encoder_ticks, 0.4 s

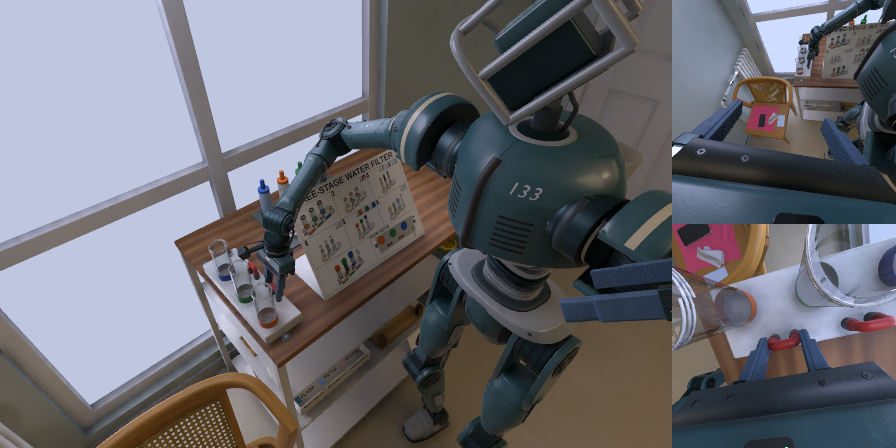R joints 30 68 -55 103 -120 61 23, 424 -366 70, 23 5 -97, 18 -98 -1, 42. L joints 90 101 -36 130 -36 77 -40, 260 249 563, 42 -68 -60, -90 -22 -38, 110. Torso joints 498. Base. Camera 602 356 882, -36 -68 -64, -87 50 -4
2390,2823,1425,3219,688,2742,2315,42,3077,3200,1641,3523,1638,2923,1591,110,498,0,0,2048

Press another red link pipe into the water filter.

2394,2824,1427,3223,691,2752,2314,34,3078,3204,1639,3524,1640,2922,1588,110,499,0,0,2048
